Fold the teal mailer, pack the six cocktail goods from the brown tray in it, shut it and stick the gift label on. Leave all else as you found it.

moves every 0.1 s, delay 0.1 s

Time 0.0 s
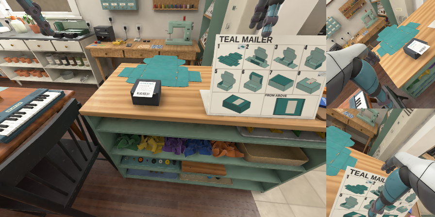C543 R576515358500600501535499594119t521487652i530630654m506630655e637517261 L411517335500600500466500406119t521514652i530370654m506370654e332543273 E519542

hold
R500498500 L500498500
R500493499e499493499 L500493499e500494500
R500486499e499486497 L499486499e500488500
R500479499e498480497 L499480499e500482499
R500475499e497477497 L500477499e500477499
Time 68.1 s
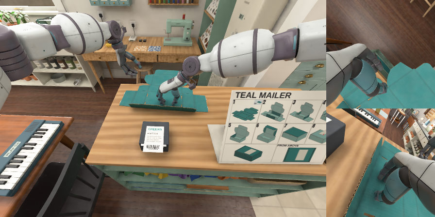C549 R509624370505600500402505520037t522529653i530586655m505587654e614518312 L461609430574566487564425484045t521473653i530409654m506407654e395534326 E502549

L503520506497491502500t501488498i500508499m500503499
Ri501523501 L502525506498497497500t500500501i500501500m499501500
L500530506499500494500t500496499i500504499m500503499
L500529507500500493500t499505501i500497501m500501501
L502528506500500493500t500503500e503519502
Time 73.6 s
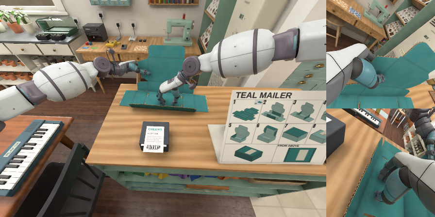C549 R509624370505600500402505520037t522529653i530586654m505587654e615518312 L481601407592536484491479403000t522448652i533432654m505429653e362570298 E502549

L500503477496502503500
Ri501524502 L500510477493501502500m501511495
L500517479491501501500
L501517486492501501500t504470486i496517492m501513495
Ri502523502 L502516495i496517492m501511496
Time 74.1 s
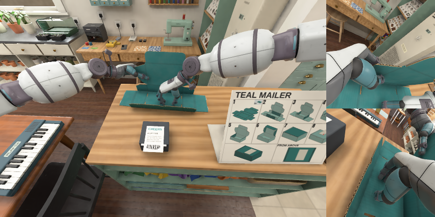C549 R509625371505600500402505520038t522529653i529587654m505587654e614518312 L479601396590538480491472404000t521450652i532436653m506426654e355564293 E502549

hold
R500524500
hold
hold
L502515499
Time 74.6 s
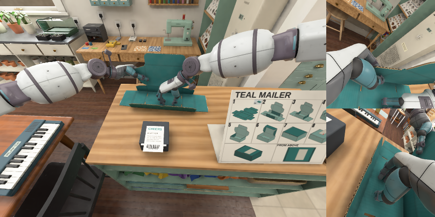C549 R509624371505600500402505520038t522529653i530587654m505587654e614518312 L479601395590538480491471405000t520451652i527436653m506426654e355563292 E502549

L502516495
L502517494
L502517495497501501500
L502517496
Ri502522502 L502517497
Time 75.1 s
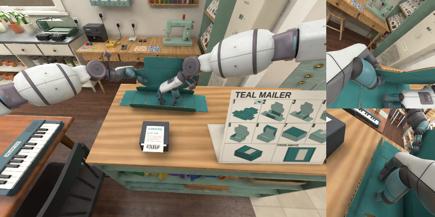C549 R509624371505600500402505520038t522529653i530587654m505587654e614518312 L479602391590538480490472405000t519451652i527436652m506426654e353563291 E502549

hold
hold
Ri502522503
R501524499
L503514502
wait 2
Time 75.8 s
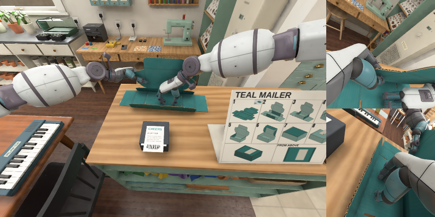C549 R509624371505600500402505520037t522529653i530586655m505587654e615518312 L479603390590538479490471405000t519451652i527436652m506426654e353563290 E502549

hold
L502508510505500500500
Ri502523501 L501502518513500500500
L500499522516501499500
L500499523514501499500e507516502
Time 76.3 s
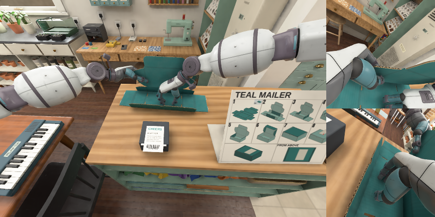C549 R509624371505600500402505520037t522529653i530587655m505587654e614518312 L479601393590540483490481402000t519451652i527436653m506427654e353565289 E502549

L500502525502500500500i502519491m500508496e511504512
L500504529489499501500e515493521
L500506531482499501500e519489527
Ri502521502 L500507530481500502500e521488527
L499509527482500502500i503522490m500505498
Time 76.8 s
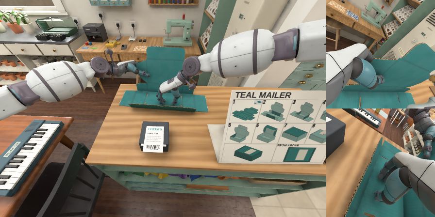C549 R509624370505600500402504520038t522529653i530588654m505587654e614518312 L480600404590539482489479403000t519450652i525433653m506431653e359567297 E502549

L499510523483500502500
Ri501521502 L499510521484500502500
L499509521485500502500
L500509521486499502500
Ri501521503 L500508520487499501500t500476490i494517492m500503499
